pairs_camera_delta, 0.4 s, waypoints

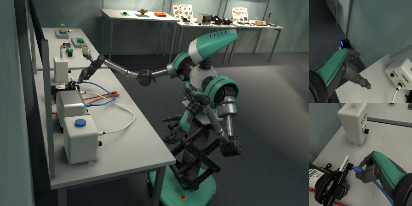R -526 -152 1915, -49 87 -9, -51 -19 84, 7, tips 15 32 125, 15 62 126, 7 45 63, -10 43 56, -22 42 51. L 50 122 1251, -86 39 33, -3 -69 72, 96, tips 15 12 123, 21 -106 124, 4 -106 125, -13 -107 122, -28 -104 102. Base. Camera 918, 13 -87 -47

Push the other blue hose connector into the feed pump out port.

R: position x=-8 y=+6 z=-15 rotation rx=+10.1 ry=-1.3 rz=+4.9 grip=-7 thumb thumb_x=+3 thumb_y=+33 thumb_z=-14 index index_x=+7 index_y=-34 index_z=-17 middle middle_x=+0 middle_y=+0 middle_z=+0 ring ring_x=+0 ring_y=+0 ring_z=+0 little little_x=+1 little_y=-1 little_z=+0 | L: position x=+0 y=+1 z=-1 | base forward=+0 left=+0 turn_left=+0.0
